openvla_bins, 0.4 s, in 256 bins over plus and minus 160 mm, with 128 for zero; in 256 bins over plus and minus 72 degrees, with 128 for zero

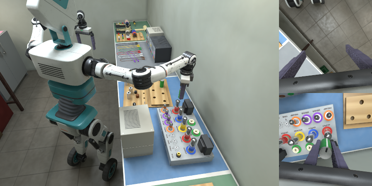R 262 13 1065, 1 76 65, 21 -64 74, 32. L -448 -396 1466, 1 77 64, -93 -23 29, 128. Base. Camera 916, -1 -77 -64

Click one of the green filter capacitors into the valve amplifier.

160 174 75 128 110 113 0 128 128 128 128 128 128 255 128 128 128
